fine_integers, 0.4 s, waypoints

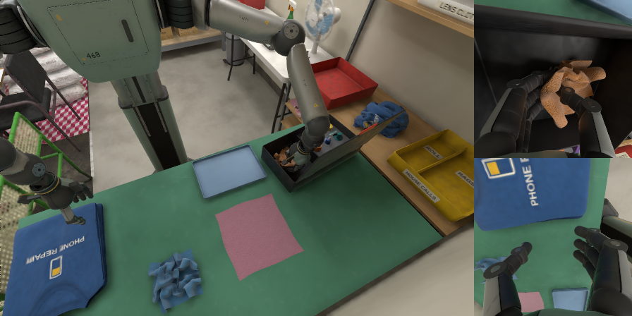R 420 -253 159, 0 0 -100, -100 0 0, 69, tips 0 -45 145, 23 42 147, 0 42 147, -23 42 147. L 440 542 32, -21 -3 -98, -97 -16 21, 3, tips 0 10 144, 23 -6 146, 0 -11 148, -23 -3 146. Base. Camera 863 121 820, -55 21 -81, 36 93 0
42009,-25305,15851,22219,-22196,41,6928,0,-4453,14496,2303,4243,14651,0,4245,14675,-2303,4235,14686,43963,54199,3230,22665,-19265,-2048,300,0,997,14428,2303,-565,14566,0,-1072,14783,-2303,-274,14590,0,0,0

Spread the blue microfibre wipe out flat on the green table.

42005,-25286,15860,22228,-22205,24,6982,0,-4495,14497,2303,4276,14653,0,4278,14677,-2303,4267,14687,46279,54684,3634,25024,-21247,1958,3492,0,2649,14499,2303,-2511,14688,0,-2554,14645,-2303,-2496,14664,1,-4,-2
